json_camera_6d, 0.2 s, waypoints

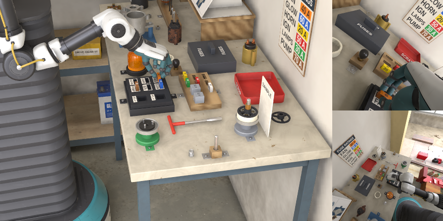R -27 -118 1662, 11 80 58, 98 -20 9, 9, tips 16 37 124, 25 61 126, 6 61 126, -10 43 56, -22 42 51. Base. Camera 895, -1 -83 -56
{"arm": {"position": [-0.027, -0.118, 1.662], "rotation": [-0.187, -0.562, 0.806, 0.977, -0.195, 0.091], "gripper": 0.009, "thumb": [0.016, 0.037, 0.124], "index": [0.025, 0.061, 0.126], "middle": [0.006, 0.061, 0.126], "ring": [-0.010, 0.043, 0.056], "little": [-0.022, 0.042, 0.051]}, "base": [0.000, 0.000, 0.000]}

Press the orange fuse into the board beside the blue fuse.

{"arm": {"position": [-0.024, -0.131, 1.652], "rotation": [-0.187, -0.562, 0.806, 0.977, -0.195, 0.091], "gripper": 0.018, "thumb": [0.015, 0.031, 0.124], "index": [0.024, 0.063, 0.125], "middle": [0.006, 0.064, 0.125], "ring": [-0.010, 0.042, 0.059], "little": [-0.022, 0.041, 0.054]}, "base": [0.000, 0.000, 0.000]}
